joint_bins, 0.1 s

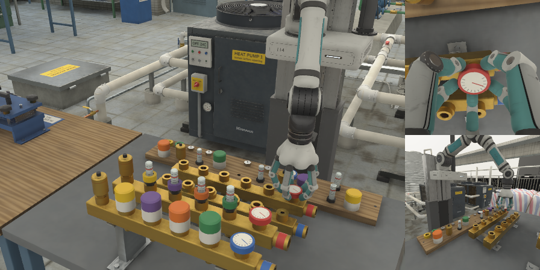R joints -16 56 85 0 38 -14, 635 170 102, 0 0 -100, 86 51 0, 45, tips 0 -29 147, 30 -9 146, 18 27 146, -18 24 147, -27 -9 146. Torso joints 868. Base. Camera 1520 390 712, -78 -43 -45, -49 87 0

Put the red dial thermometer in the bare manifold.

128 127 129 129 127 128 88 128 126 128 130 127 128 129 130 128 127 130 128 126 128 128 128 128 128 128
